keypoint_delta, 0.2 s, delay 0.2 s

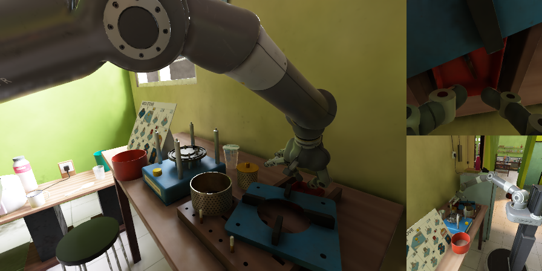R 309 327 526, 25 89 38, -55 -19 81, 15, tips 0 -21 176, 30 125 157, 0 18 178, -30 124 157. Base. Camera 400, -2 28 96, 100 7 0

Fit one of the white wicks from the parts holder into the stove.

R496462481502501496497499503t500500500i500500501m500501500r500500500 B500500500
